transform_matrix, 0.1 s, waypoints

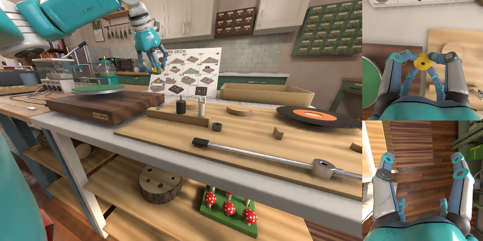R 442 -389 214, 46 -12 -88, -47 -87 -14, 126, tips 0 -73 123, 73 0 123, 0 73 123, -74 0 123. L 468 452 153, 47 18 -86, 82 -45 35, 33, tips 0 24 122, 23 0 122, 0 -22 122, -23 0 122. Base. Head 40 23. Camera 149 60 153, 70 59 -39, 65 -76 0
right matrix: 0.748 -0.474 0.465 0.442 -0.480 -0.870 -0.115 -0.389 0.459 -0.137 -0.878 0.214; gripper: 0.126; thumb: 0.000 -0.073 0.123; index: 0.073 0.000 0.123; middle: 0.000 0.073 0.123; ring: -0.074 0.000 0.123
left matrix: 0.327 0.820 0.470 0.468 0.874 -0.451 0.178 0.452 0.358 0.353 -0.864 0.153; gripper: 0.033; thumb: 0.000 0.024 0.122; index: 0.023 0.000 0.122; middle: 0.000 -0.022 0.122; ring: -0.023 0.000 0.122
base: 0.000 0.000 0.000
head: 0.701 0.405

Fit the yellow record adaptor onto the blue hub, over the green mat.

right matrix: 0.749 -0.472 0.465 0.443 -0.478 -0.871 -0.113 -0.389 0.458 -0.138 -0.878 0.214; ring: -0.074 0.000 0.122
left matrix: 0.300 0.904 0.305 0.400 0.902 -0.373 0.218 0.553 0.311 0.210 -0.927 0.171; gripper: 0.018; thumb: 0.000 0.018 0.120; index: 0.013 0.000 0.118; middle: 0.000 -0.012 0.118; ring: -0.013 0.000 0.118
base: -0.001 0.000 -0.001
head: 0.684 0.405
